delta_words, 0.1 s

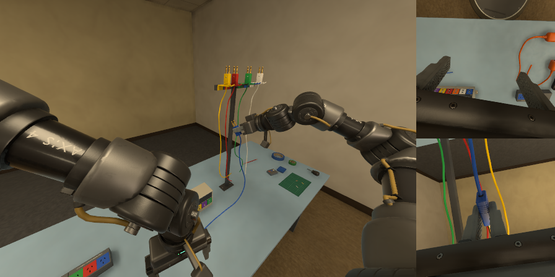R 135 246 599, -54 49 69, -77 4 -63, 13. L -62 426 168, 0 100 0, -90 0 -43, 110. Base. Head -25 26. Camera 755, 0 44 90, 100 0 0

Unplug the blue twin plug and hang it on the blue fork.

R right 28 up 49 away 22 tipaway 6 cw 1 tipleft 5 close 13 L right 0 B500500500 E500501
